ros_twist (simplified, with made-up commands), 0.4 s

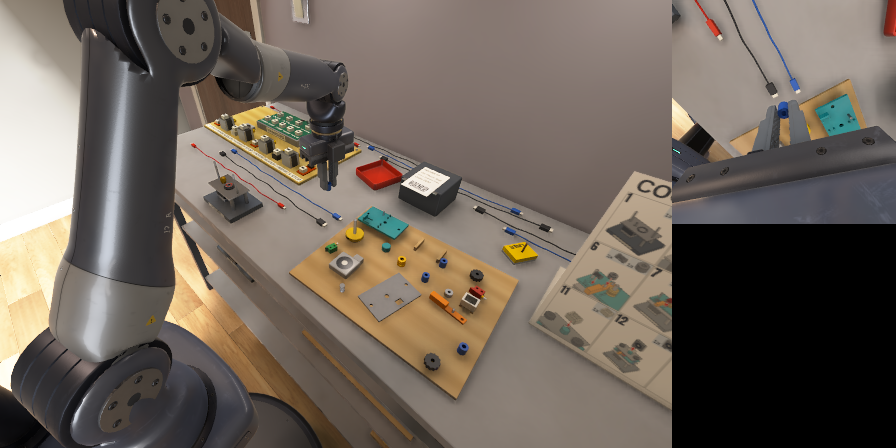R 572 67 117, 0 0 -100, 94 -33 0, 14. Base. Camera 99 -297 522, 60 44 -67, 59 -81 0

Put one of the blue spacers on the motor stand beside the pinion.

twist: {linear: {x: -0.071, y: 0.225, z: 0.041}, angular: {x: 0.00, y: 0.00, z: 0.00}}
gripper: {position: 0.009}
cmd_vel: {linear: {x: 0.000, y: 0.000}, angular: {z: 0.000}}
